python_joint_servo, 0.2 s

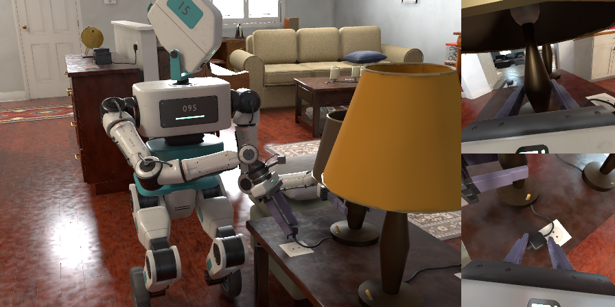R joints 62 -9 -73 76 -139 74 30, 497 211 41, 36 39 -85, 74 -68 0, 53. L joints 3 -1 40 105 -111 52 -66, 560 403 94, 99 -13 -5, -13 -99 0, 69. Torso joints 75. Camera 1714 -391 697, -90 31 -30, 33 94 -3
right.servo_j([1.077, -0.157, -1.276, 1.319, -2.426, 1.284, 0.525])
right.gripper.move(0.053)
left.servo_j([0.054, -0.025, 0.699, 1.839, -1.940, 0.904, -1.151])
left.gripper.move(0.069)
torso.move(0.075)

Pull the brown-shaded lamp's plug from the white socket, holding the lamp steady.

right.gripper.move(0.089)
left.gripper.move(0.104)
